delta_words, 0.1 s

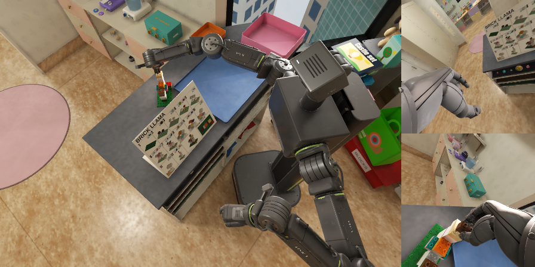R -293 957 875, 0 100 -1, -8 1 100, 10, tips 12 26 104, 20 49 105, 5 49 105, -9 34 48, -18 34 44. L 59 796 100, 0 100 0, 99 0 -11, 30, tips 13 -10 104, 12 -69 105, 5 -37 63, -8 -34 55, -17 -32 50. Base. Camera 1157, -5 89 45, 100 6 0

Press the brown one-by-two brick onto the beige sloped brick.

R down 1 tipaway 0 close 10t503520493i498490497m500491495r500500501l500500500 L right 0 tipaway 0 open 1t499500501i500500500m500500500r500500499l500500500 B500500500
